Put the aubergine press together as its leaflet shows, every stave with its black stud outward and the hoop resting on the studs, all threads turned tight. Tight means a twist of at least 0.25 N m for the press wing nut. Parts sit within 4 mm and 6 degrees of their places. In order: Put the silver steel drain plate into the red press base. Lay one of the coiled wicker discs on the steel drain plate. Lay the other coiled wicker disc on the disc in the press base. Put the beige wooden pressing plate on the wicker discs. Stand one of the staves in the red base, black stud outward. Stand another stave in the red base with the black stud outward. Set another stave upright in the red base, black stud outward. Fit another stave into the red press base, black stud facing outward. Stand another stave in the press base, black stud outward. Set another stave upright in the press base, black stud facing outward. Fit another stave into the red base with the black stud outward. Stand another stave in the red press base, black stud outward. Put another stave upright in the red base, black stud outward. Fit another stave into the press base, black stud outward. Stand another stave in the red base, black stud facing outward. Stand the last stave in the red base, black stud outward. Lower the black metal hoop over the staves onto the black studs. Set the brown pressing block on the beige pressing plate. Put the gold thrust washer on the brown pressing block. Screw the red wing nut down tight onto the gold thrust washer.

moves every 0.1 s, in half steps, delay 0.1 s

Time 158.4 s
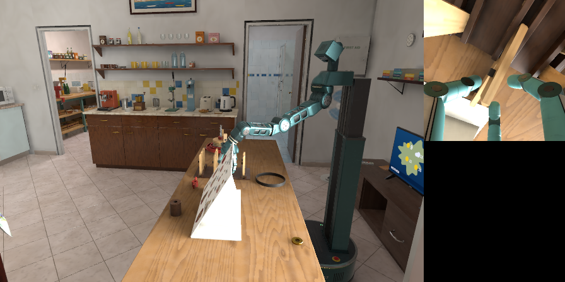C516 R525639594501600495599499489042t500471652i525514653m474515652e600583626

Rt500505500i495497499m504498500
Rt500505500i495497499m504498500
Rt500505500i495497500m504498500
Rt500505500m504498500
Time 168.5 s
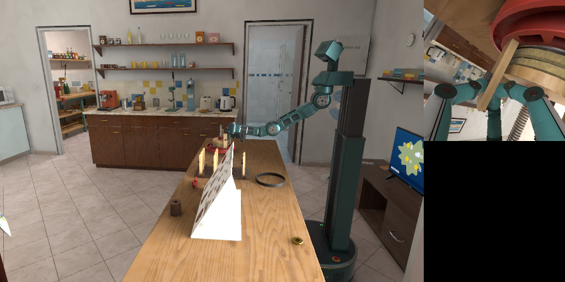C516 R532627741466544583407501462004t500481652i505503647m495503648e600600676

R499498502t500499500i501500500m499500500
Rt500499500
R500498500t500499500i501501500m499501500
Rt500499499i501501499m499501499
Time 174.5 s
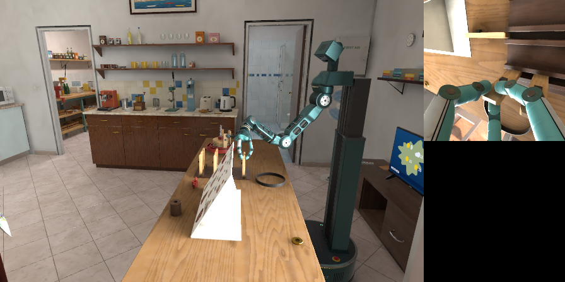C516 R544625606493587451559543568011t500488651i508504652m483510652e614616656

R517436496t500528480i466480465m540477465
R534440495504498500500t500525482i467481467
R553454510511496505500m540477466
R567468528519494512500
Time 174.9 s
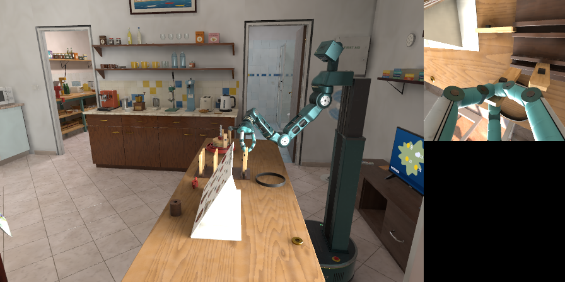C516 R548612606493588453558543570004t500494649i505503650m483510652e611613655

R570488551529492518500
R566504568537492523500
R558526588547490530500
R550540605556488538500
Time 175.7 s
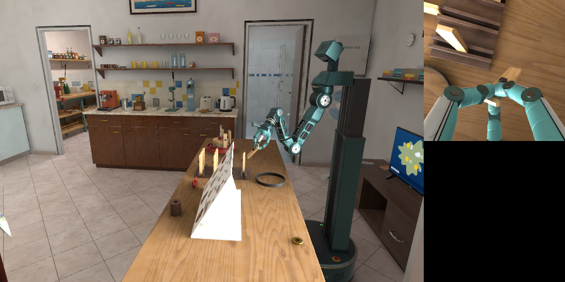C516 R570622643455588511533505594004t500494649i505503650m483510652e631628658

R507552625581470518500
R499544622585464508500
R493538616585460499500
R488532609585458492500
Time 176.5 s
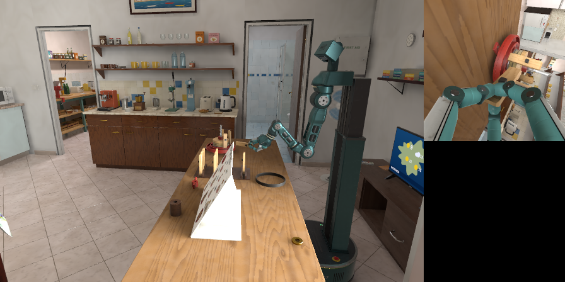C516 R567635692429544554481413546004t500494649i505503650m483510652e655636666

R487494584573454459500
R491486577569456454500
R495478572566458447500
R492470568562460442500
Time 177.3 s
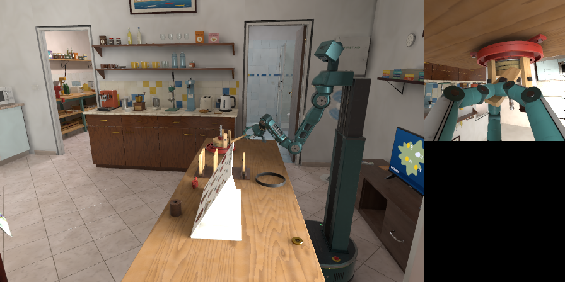C516 R562625722432556548428461443004t500494649i505503650m483510652e638631672

R447456542527480420500
R442466532516490425500
R443476523506496438500
R447484516501500449500
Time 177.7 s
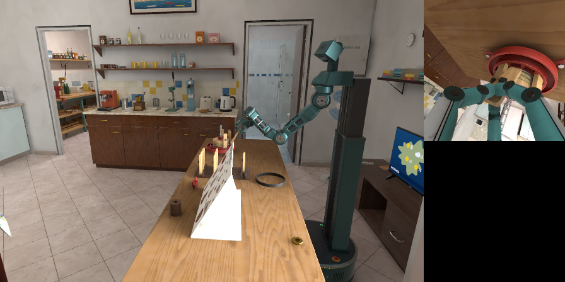C516 R550617731468580552429517431004t500494649i505503650m483510652e609611678

R453490511501502458500
R458494507499504464500
R466496505498504470500
R472494504496502476500
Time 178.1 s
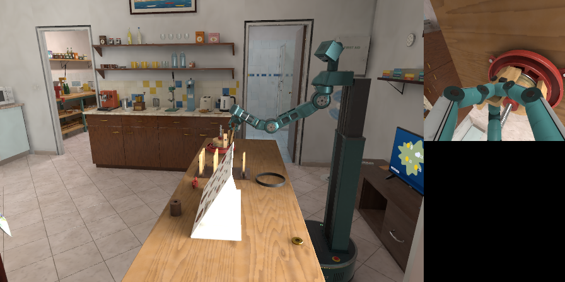C516 R542615733494585552435536433004t500494649i505503650m483510652e596592679

R477496502496500483500
R486496500497500489500
hold
R498500499499500497500
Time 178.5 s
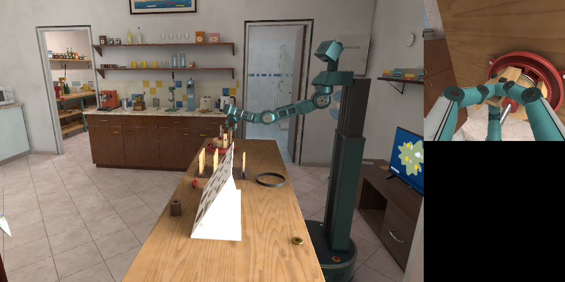C516 R539614733502587550438540433004t500494649i505503650m483510652e591582680

R500500500500500500500
hold
hold
R493506500498494496500
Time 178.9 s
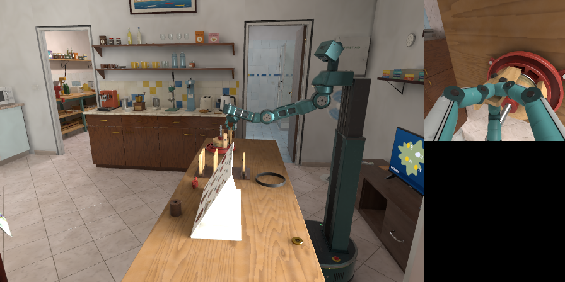C516 R539614733502586550438540433004t500494649i505503650m483510652e591581680

R487510501495488492500
R489514503496490495500
R496516502
R500520500
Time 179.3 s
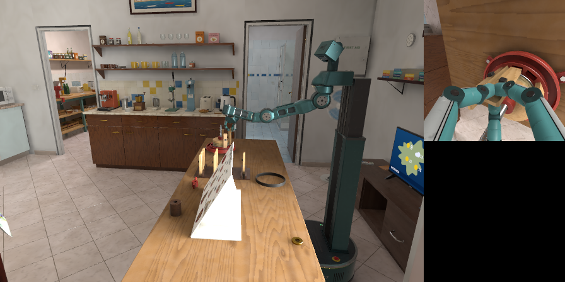C516 R537617734502588548444541428004t500494649i505503650m483510652e590579680

R500524500
R500528500
R498524499
R500516500
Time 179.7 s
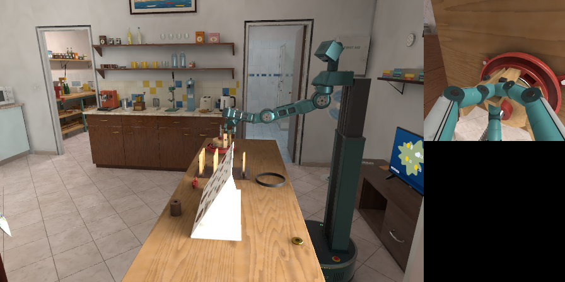C516 R537622734502588548444541428004t500494649i505503650m483510652e590580680

hold
R500500500
hold
hold
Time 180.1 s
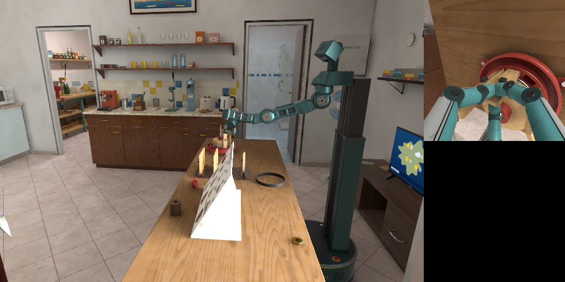C516 R537623733502588548444541428004t500494649i505503650m483510652e590580680

Rt500523483i468481468m539477467
R500498500t500514489i477487479m531482477
Rt500497499i497499495m512493493
R500498500t500484504i514508502m498501500
Rt500482504i516509503m495503500
Rt500483504i516510504
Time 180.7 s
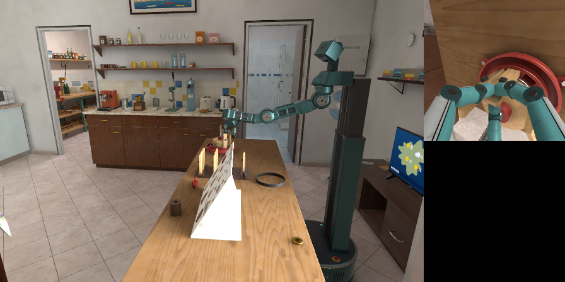C516 R537623734502588548444541428016t500485650i511506649m482510652e590580680

Rt500492501i509505502
R500496500m497502501
R500474500t500495500i506503500m494504500
R498450499t500494500
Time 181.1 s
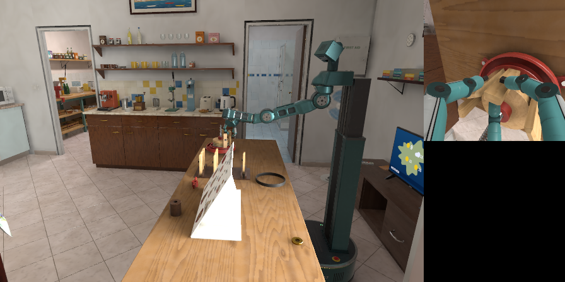C516 R537622733502588548444541428036t500473652i523513652m478513652e590580680

R494434494500502504500m495503500
R484430488498504515500t500498500
R461442475493510533500
R439462466490518550500
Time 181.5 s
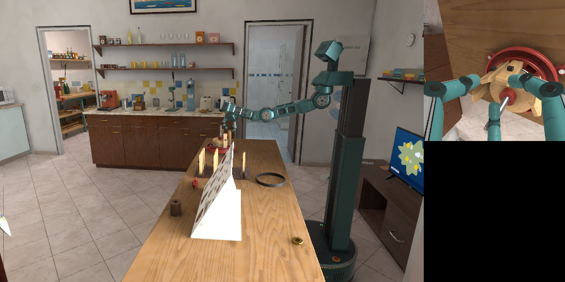C516 R534608732496588547439535429048t500467652i527516652m472516652e589575680

R423486454487528565500
R419508444483538572500
R426526437480546573500
R438532430477552571500
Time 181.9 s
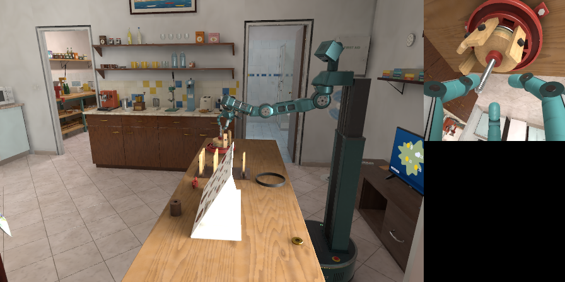C516 R517606721465583543417493445048t500467652i528516652m472516652e587570676

R454540424474558564500
R467542420470562559500
R481542414466566554500
R494540409463570548500
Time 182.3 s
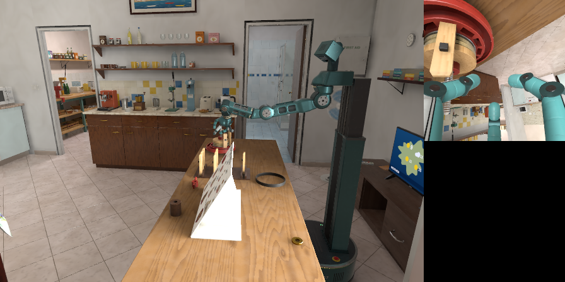C516 R508614707449572547414452482048t500467652i528516652m472516652e587573671

R506532404460572541500
R517526402456574536500
R527516397453576530500
R537510393450578523500
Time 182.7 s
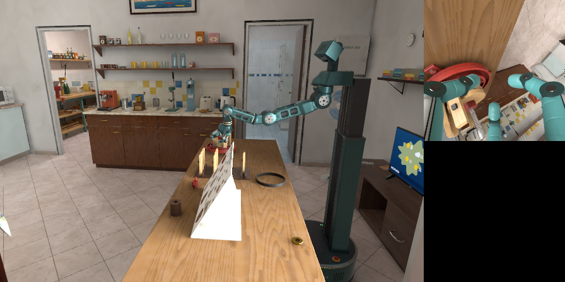C516 R509621684455572553444431546048t500467652i528516652m472516652e590583662

R546500394449576517500
R554494395446576511500
R562486395443574504500
R569480394442572499500
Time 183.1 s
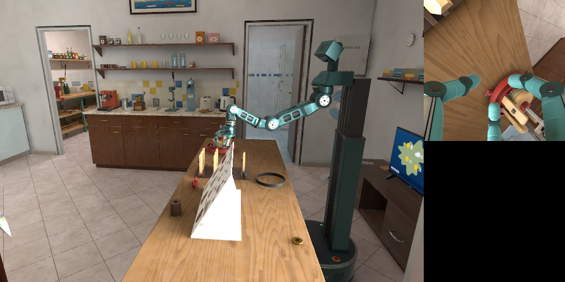C516 R520622660474587543490453588048t500467652i528516652m472516652e594591657

R572478394440568493500
R573480395440564490500
R568484399444560488500
R561490406448552489500
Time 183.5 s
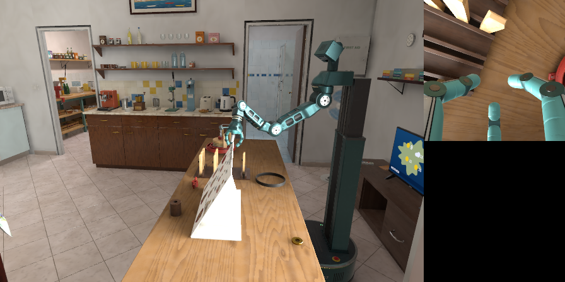C516 R536618637492599510535493594048t500467652i528516652m472516652e600600654

R547496421457542489500
R536500440468532491500
R519502467483518494500
R506502490
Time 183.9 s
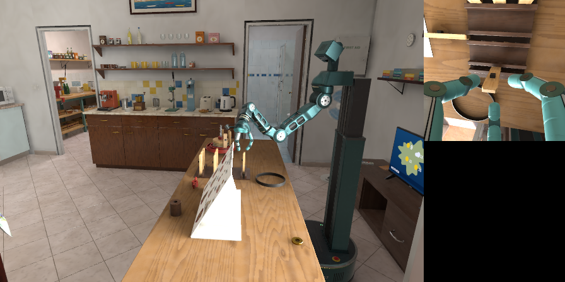C516 R545617620497599484560515579048t500467652i528516652m472516652e605607653

R500500500
hold
R500502500t500503500i498499500m502499500
R500516500t500505500i496498500m504498500
R500534500t500505500
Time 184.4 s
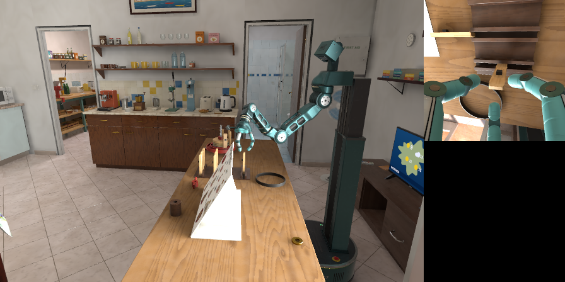C516 R545617620498599483560515578046t500469652i527515652m473516652e606607653

R500542500t500505500i496498500m504498500
R500538500t500505500i496498500m504498500
R500522500t500505500i496498500m504498500
Rt500505500i496498500m504498500
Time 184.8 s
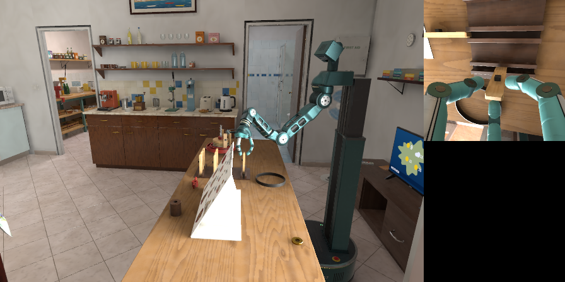C516 R545624620498599483560515578036t500475652i523513652m477513652e608610653

R500500500t500505500i496498500m504498500
Rt500505500i496498500m504498500
Rt500505500i496498500m504498500
Rt500505500i496498500m504498500
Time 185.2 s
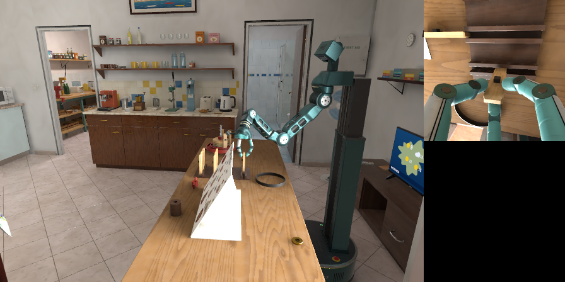C516 R545626620498599483560515578025t500481652i518511652m481511652e609611653

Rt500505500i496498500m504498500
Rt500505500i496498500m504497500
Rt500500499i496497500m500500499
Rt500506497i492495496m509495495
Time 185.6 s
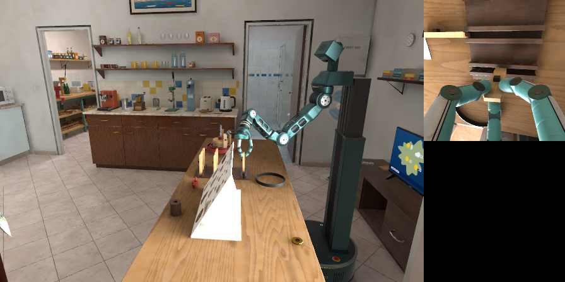C516 R545625620498599483560515578016t500487653i514508653m484509653e609611653

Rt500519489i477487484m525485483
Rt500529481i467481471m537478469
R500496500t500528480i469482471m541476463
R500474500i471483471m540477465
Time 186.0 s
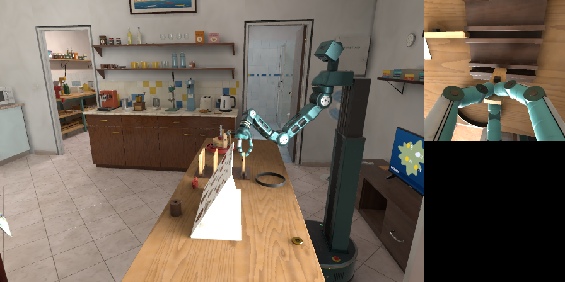C516 R545626620498599483560514578005t500494649i506504648m484509652e609611653

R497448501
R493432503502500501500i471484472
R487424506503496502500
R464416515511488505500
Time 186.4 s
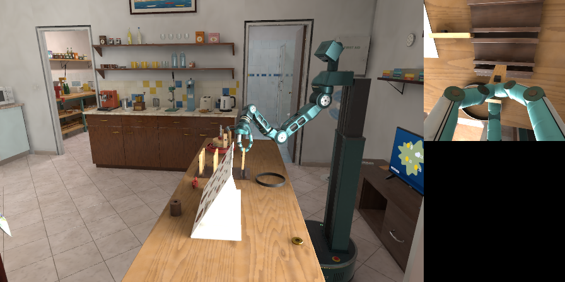C516 R545617620498599483560515578004t500495648i506503648m483510652e605606653

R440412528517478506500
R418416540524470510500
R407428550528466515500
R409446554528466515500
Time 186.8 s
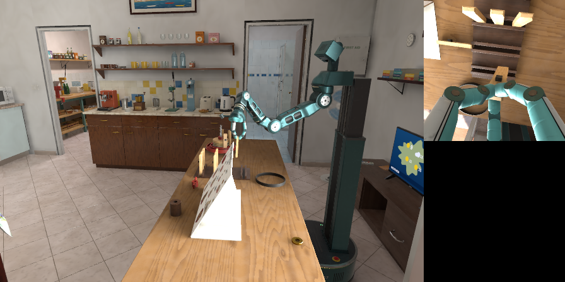C516 R533599626495600495548507588004t500495648i506503648m484509652e593587652

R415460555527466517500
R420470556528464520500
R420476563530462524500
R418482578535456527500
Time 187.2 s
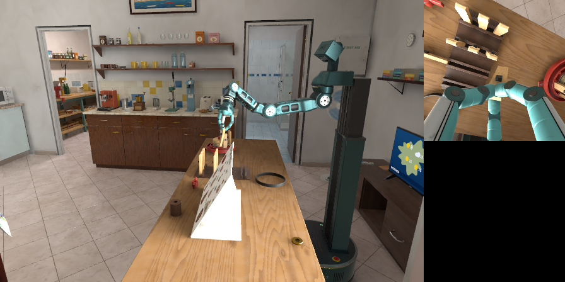C516 R512588639480597514520490597004t500495648i506503648m484509652e585560656

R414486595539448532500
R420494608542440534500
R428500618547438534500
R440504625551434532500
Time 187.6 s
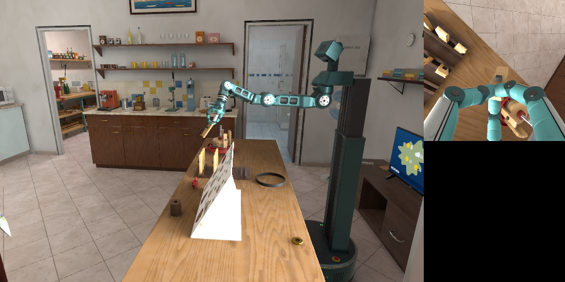C516 R495586661451583527488463592004t500495648i506503648m484509652e584549664

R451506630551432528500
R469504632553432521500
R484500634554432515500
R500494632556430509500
